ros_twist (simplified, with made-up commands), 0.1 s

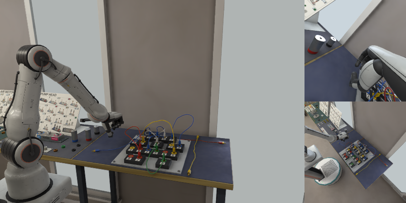R 636 -93 930, 34 -6 -94, 93 14 33, 11, tips 24 44 155, 24 91 157, 8 62 105, -14 57 94, -31 56 84. Base. Camera -541 -717 1477, 92 28 -26, 29 -96 -2

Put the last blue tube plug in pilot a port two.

twist: {linear: {x: -0.122, y: 0.068, z: -0.053}, angular: {x: 0.32, y: 0.26, z: 0.48}}
gripper: {position: 0.011}
thumb: {thumb_x: 0.000, thumb_y: 0.000, thumb_z: 0.000}
index: {index_x: 0.000, index_y: 0.000, index_z: 0.000}
middle: {middle_x: 0.000, middle_y: 0.000, middle_z: 0.000}
ring: {ring_x: 0.000, ring_y: 0.000, ring_z: 0.000}
little: {little_x: 0.000, little_y: 0.000, little_z: 0.000}
cmd_vel: {linear: {x: 0.000, y: 0.000}, angular: {z: 0.00}}
